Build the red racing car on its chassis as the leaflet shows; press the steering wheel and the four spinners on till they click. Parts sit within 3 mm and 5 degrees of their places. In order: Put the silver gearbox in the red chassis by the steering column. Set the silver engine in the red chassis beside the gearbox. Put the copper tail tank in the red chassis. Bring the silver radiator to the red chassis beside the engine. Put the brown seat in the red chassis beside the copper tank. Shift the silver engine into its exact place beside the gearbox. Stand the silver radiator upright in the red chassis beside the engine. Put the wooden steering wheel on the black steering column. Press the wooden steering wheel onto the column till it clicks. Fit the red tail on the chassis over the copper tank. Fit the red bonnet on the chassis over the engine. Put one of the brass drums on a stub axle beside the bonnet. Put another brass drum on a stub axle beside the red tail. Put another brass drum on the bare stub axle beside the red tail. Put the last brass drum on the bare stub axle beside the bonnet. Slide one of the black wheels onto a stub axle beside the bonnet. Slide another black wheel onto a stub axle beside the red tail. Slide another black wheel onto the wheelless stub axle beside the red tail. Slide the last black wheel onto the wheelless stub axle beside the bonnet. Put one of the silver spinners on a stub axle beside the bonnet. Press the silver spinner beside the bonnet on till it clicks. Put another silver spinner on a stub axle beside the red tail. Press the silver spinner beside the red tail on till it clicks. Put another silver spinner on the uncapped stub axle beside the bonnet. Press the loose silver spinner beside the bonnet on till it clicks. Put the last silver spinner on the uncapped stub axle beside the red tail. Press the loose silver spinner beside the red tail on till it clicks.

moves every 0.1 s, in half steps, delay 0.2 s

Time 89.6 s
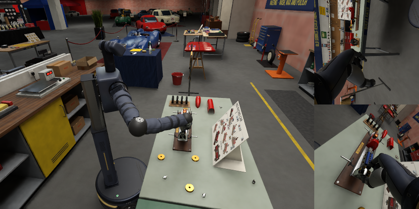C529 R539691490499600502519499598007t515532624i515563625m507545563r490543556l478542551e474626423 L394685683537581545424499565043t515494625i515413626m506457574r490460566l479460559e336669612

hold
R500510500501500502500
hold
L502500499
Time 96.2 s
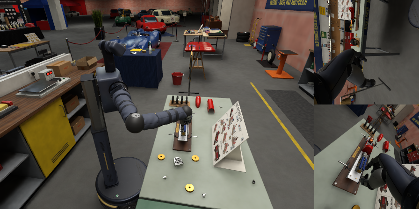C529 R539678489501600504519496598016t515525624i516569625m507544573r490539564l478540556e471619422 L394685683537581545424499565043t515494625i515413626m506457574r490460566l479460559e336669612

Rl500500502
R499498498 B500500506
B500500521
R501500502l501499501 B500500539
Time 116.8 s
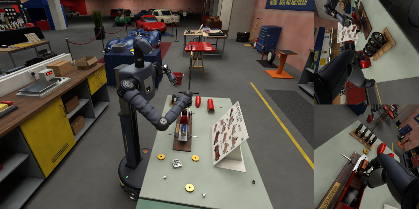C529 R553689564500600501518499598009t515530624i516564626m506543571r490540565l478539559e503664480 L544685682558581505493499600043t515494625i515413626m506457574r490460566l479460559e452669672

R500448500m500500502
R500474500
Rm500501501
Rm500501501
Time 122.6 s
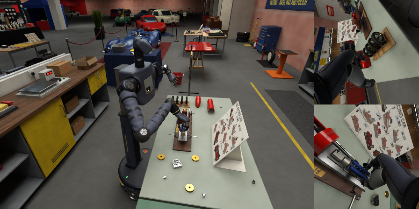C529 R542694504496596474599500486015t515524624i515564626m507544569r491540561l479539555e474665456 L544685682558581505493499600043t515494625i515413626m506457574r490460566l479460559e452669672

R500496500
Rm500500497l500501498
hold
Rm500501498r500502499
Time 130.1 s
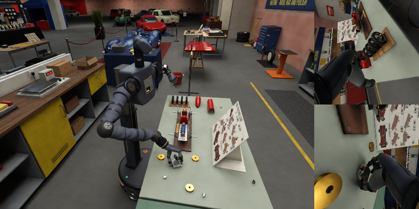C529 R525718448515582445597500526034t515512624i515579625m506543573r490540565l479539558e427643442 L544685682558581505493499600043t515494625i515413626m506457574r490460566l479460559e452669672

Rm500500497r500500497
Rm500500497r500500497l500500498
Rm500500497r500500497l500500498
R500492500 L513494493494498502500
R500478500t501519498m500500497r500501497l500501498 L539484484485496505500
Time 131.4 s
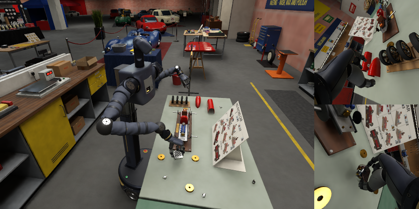C529 R528703455505595470599500517034t515512625i515578625m506544563r490542556l478541551e428636440 L572683662536591480479529593043t515494625i515413626m506457574r490460566l479460559e479669685

R515474537551516505500 L540518388492500537500
R515478535552516503500 L526518382498500535500
R515480537552514503500 L514514378501502533500
R514482538551514501500 L505510377503506533500
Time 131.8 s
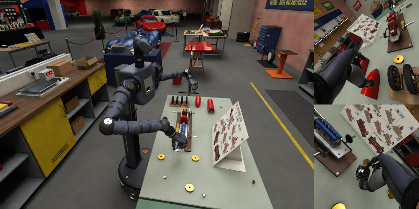C529 R531697465498600508600501506035t515512625i515578625m506545562r490543556l478542551e431636439 L583687638508595471468530590043t515494625i515413626m506457574r490460566l479460559e499664690

R514484538549514500500e500502500 L496506382506506528500
R513486536546512498500 L489502393507504521500
R513486536544512497500 L485500399511506517500e576490470
R512490540541514496500 L479496393514506514500e574524446
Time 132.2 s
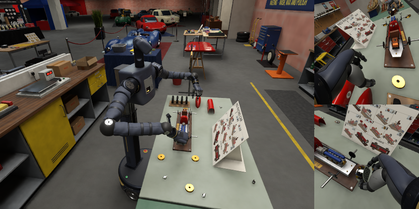C529 R535692476501587549600502495035t515512625i515578625m506545562r490543556l478542551e433638439 L583690609481595475465517592043t515494625i515413626m506457574r490460566l479460559e524654689

R514494544541512496500 L473490382515506512500e574546422
R514506540537510495500 L467486378518506508500
R511518530528508496500 L465482379520504501500
R504526518516504496500 L461478380521502494500
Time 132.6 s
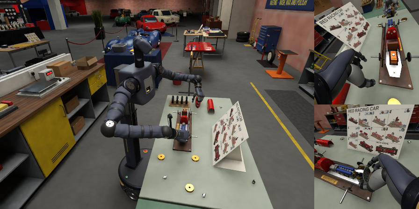C529 R538690485508570571599502487035t515512625i515578625m506545562r490543556l478542551e433641440 L579689589471594486468504595043t515494625i515413626m506457574r490460566l479460559e537659678

R500528506506502498500 L456474384521500486500
R498518501 L453470387517498477500
L454468389514494469500
L454468395509490459500
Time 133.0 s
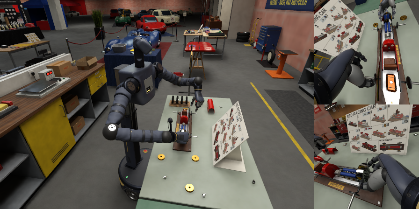C529 R540695489512559580599502483035t515512625i515578625m506545562r490543556l478542551e434647442 L571685563473596502470490595043t515494625i515413626m506457574r490460566l479460559e553666655

L457470405501486451500
L463474420492486448500
L468478435486490448500
L474486452482492449500
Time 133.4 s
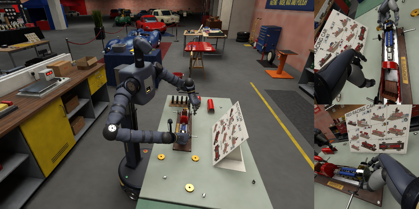C529 R540695489513559580599502483035t515512625i515578625m506545562r490543556l478542551e433648442 L562678540502600509460493591043t515494625i515413626m506457574r490460566l479460559e561666628

R501500502 L479492461477494449500
L480500469475498449500e474532488
L479504476476502451500e473534501
L473508484476506451500
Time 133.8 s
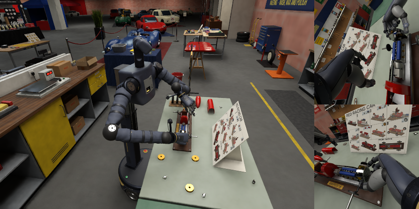C529 R540695489512559579599502483035t515512625i515578625m506545562r490543556l478542551e434648442 L557675527540591497457522587043t515494625i515413626m506457574r490460566l479460559e560668616

L471510489479510452500
L472510493484510461500
L476510498487510471500
L487506500492506484500
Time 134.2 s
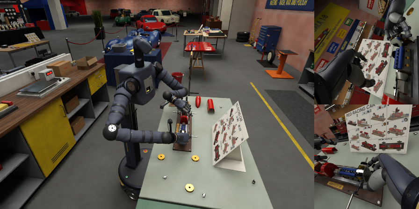C529 R540696489512559579599502483035t515512625i515578625m506545562r490543556l478542551e434648442 L552675522570569480474550582043t515494625i515413626m506457574r490460566l479460559e555675618

L496502499
hold
hold
R500502500501500497500
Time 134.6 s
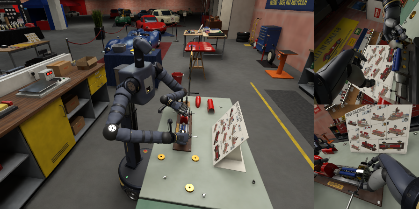C529 R540696489512559579599502483035t515512625i515578625m506545562r490543556l478542551e434648442 L549676522577557473485558580043t515494625i515413626m506457574r490460566l479460559e553677621

R500504500502500495500
R500506500502502495500
R500506500502502495500
R500506500501500497500
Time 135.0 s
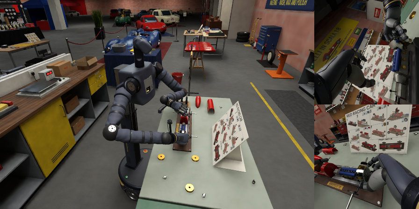C529 R540696489514558580599500483035t515512625i515578625m506545562r490543556l478542551e433649443 L549676522577557473485558580043t515494625i515413626m506457574r490460566l479460559e553677620

R500508500
R500508500
R500506500t500518497
R500506500
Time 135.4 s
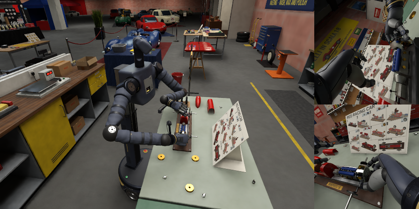C529 R540698489515557581598499483035t515512625i515578625m506545562r490543556l478542551e433651443 L549676522577557473485558580043t515494625i515413626m506457574r490460566l479460559e553677620

R498506501
R498504501
hold
hold
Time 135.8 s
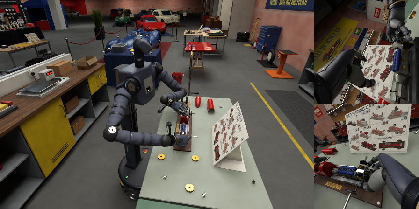C529 R540699489515557581598498483034t515512624i515578625m506545562r490543556l478542551e433651444 L549676522577557473485558580043t515494625i515413626m506457574r490460566l479460559e553677620

R500502500t500513499i502486498
Rt500504500i501495500
Rt500499500i500501500
Rt499498500i499502500
Rt499497500i499503500
Rt500496500i500504500
Rt500494500i500508500m500499505r500498504l501498503
Rt500496500m500499506l500499503
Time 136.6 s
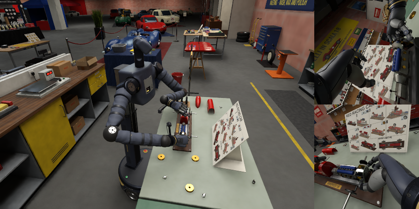C529 R540700489515557581598499483039t515509624i514581625m506545562r490543556l478542551e433651444 L549676522577557473485558580043t515494625i515413626m506457574r490460566l479460559e553677620

Rt500498500i500504500m500500506r500498507l500499504
Rm500500506r500500504l500499502
R500498500m500499505r500500504l501497504
R499494492m500499504r500500502l501498503
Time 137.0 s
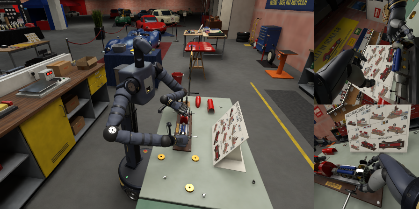C529 R540700489515557581598499483047t515505624i515588625m506545569r490541562l478541555e433652444 L549676522577557473485558580043t515494625i515413626m506457574r490460566l479460559e553677620

R496488484m500499503r500500502l501499503
R494482477r500500502
R493478469m500500501
R493470456r500499501l500501501
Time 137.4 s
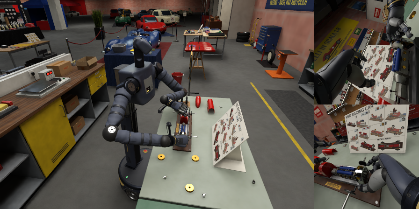C529 R539698487515557581598498483046t515505624i515588625m506543574r490541564l479538558e432651443 L549676522577557473485558580043t515494625i515413626m506457574r490460566l479460559e553677620

R491464450
R493476469
R499492490
L501500502
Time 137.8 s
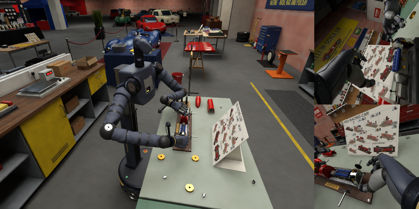C529 R537691478515557580598498482046t515505624i515588625m506543574r490540566l479539559e429647442 L549676522577557473485558580043t515494625i515413626m506457574r490460566l479460559e553677620

hold
hold
hold
R498502501
hold
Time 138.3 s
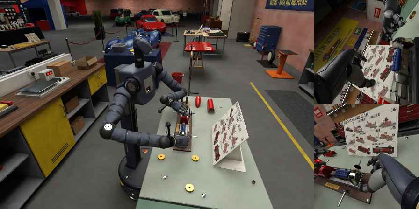C529 R538691477515557581598499483046t515505624i515588625m506543574r490540566l479539559e429646442 L549676522577557473485558580043t515494625i515413626m506457574r490460566l479460559e553677621

hold
hold
L500476500e511490490
L500454500
L500466500
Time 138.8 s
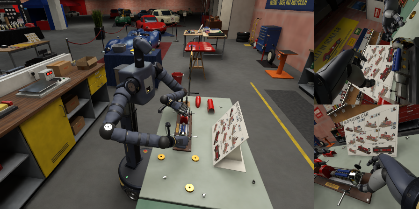C529 R537691477515557581598498483046t515505624i515588625m506543574r490540566l479539559e429646442 L549676522577557473485558580043t515494625i515413626m506457574r490460566l479460559e553677621

hold
hold
hold
hold
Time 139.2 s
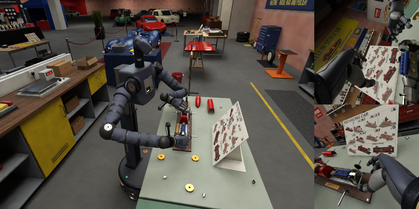C529 R537691477515557581598499483046t515505624i515588625m506543574r490540566l479539559e429646442 L549670522577558473485558580043t515494625i515413626m506457574r490460566l479460559e555675618

hold
Lt500502500i501497500m500500504
Lt500507501i503491501m499495523
Lt500514500i506485500m498473544
Lt500516498i506485498m499448545
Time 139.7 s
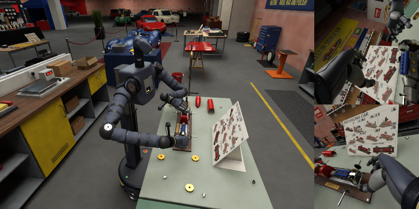C529 R537691477515557581598498483046t515505624i515588625m506543574r490540566l479539559e429646442 L549670522577557473485558580045t515494625i515412626m506457576r490460566l479460559e555675618

Li506491498m499444528
Lm502465508
Lm502482500
Lt500501500
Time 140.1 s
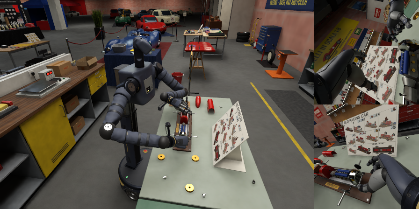C529 R537691477515557581598499483046t515505624i515588625m506543574r490540566l479539559e429646442 L549670522577557473485558580096t515511623i523395624m505404626r490460566l479460559e555675618

hold
hold
hold
L526506514501496504500t500494501i500509501m500506500
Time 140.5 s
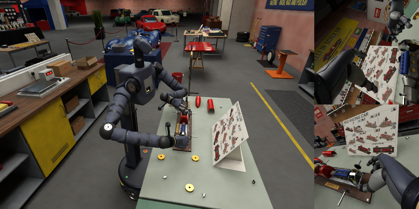C529 R537691477515557581598499483046t515505624i515588625m506543574r490540566l479539559e429646442 L549670522577557473485558580096t515512623i524394624m506394625r490460566l479460559e555675618

L556512531503490508500t500488501i500515501m500512500
L579518544503482514500t500489501i500514500m500512500e513480555
L594522554503476520500t500487500i500511500m500512500e515476558
L603522556502472525500t500495500i500505500m500506500e514474557
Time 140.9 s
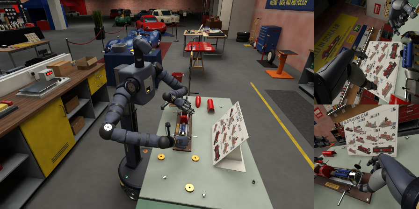C529 R537691477515557581598498483046t515505624i515588625m506543574r490540566l479539559e429646442 L557672526576561478478556580084t515504624i524406626m506402625r490460566l479460559e556674623

L605522556503470526500t500494500i500503500m500505500
L608522557502468529500m500501500
L608524559500466530500t500493500i500503500m500502500r500500499l500500499
L608524559498464530500t500498500i500501500m500503500r500500501l500501500e508478529
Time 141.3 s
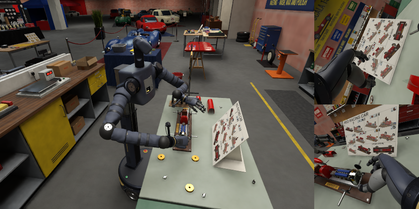C529 R537691477515557581598499483046t515505624i515588625m506543574r490540566l479539559e429646442 L580677539566575495451547573068t515495624i524414625m506411625r490460566l479460559e559668635

L608524559496464531500t500496500i500502500r499500500e510476522
L608522559492464531500t500501500i500499500r500500501e506480517
L608522559490464531500e506484511
L609524561489464529500e508486506
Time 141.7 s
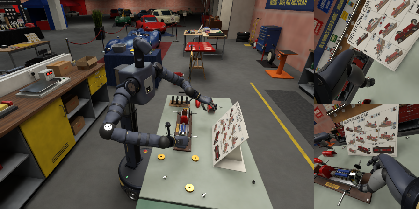C529 R537691477515557581598499483046t515505624i515588625m506543574r490540566l479539559e429646442 L604684553545589509423533555061t515491624i524416625m506414625r490460566l479461559e560663642

L609524561488466526500e508486499
L607524561487468524500
L605528562487468522500
L602534559485472518500
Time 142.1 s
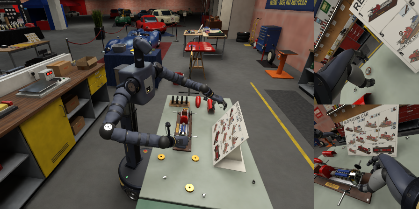C529 R537691477515557580598498483046t515505624i515588625m506543574r490540566l479539559e429646442 L627689567521597509406518529063t515492624i524414625m506414625r490460566l479461559e562660643

L596540555486476515500
L572548540491482510500
L543550525494490506500
L519532512498496501500
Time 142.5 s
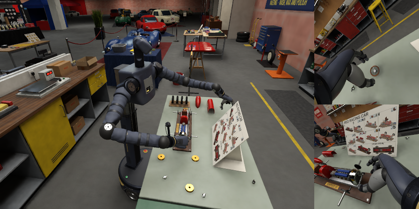C529 R537691477515557580598499483046t515505624i515588625m506543574r490540566l479539559e429646442 L648698579505600502400505508063t515492624i524414625m506414625r490460566l479461559e564658639

hold
hold
hold
L499524498500506500500
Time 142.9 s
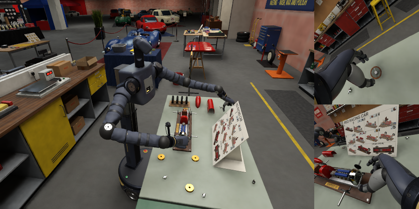C529 R537691477515557581598499483046t515505624i515588625m506543574r490540566l479539559e429646442 L652703581503600500400503504063t515492624i524414625m506414625r490460566l479461559e565659636

L499548498501510502500
L498552501501508502500
L500544500
L500538500
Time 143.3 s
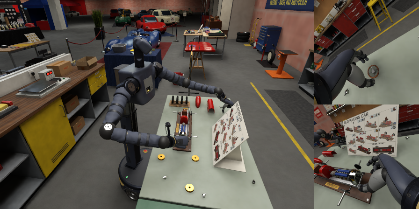C529 R537691477515557581598499483046t515505624i515588625m506543574r490540566l479539559e429646442 L652710581502600500400502509063t515492624i524414625m506414625r490460566l479461559e564660635

L500526500
L500514500
hold
hold
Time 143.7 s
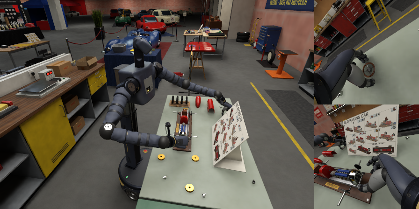C529 R537691477515557581598499483046t515505624i515588625m506543574r490540566l479539559e429646442 L652717581502600500401502510063t515492624i524414625m506414625r490460566l479461559e563663634

hold
L500498500
L500496500499502498500
hold
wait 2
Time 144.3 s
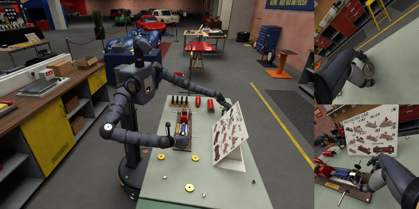C529 R537691477515557581598499483046t515505624i515588625m506543574r490540566l479539559e429646442 L652717581503600500401503510063t515492624i524414625m506414625r490460566l479461559e562663634

Lt500495500i500505500m500505500
hold
Lt500495500i500505500m500505500
Lt500496500i500505500m500505500
Lt500496500i500505500m500505500
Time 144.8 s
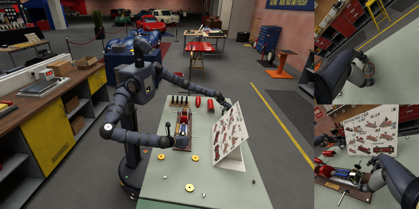C529 R537691477515557581598499483046t515505624i515588625m506543574r490540566l479539559e429646442 L652717581503600500401503511056t515489624i524418625m506417625r490460566l479461559e562663634

Lt500496500i500505500m500505500
Lt500496500i500505500m500505500
Lt499500500i500501500m500501500
Lt500496500i500501500m500501500r500500498l500499499
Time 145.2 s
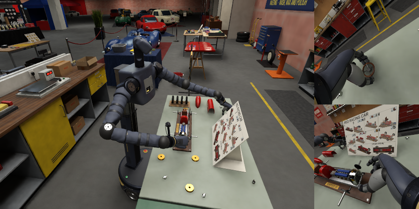C529 R537691477515557581598499483046t515505624i515588625m506543574r490540566l479539559e429646442 L652717581503600500401503511047t515485624i524424625m506423625r490460566l479461559e562663634

Lm500501499r500500497l500499498
Lt501494499i500502499m500502499l501500497
Lm500503499r500500497l501500497
Li500503500
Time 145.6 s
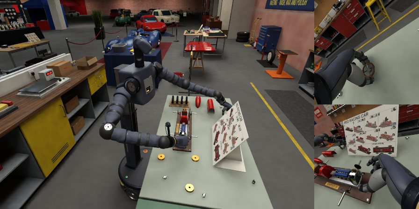C529 R537691477515557581598499483046t515505624i515588625m506543574r490540566l479539559e429646442 L652717581503600500401503511046t515485625i524424625m506423625r490460564l479461558e562663634

Lr500499498l500499499
Ll500499499
L500490500
L500472500500502500500e508486512
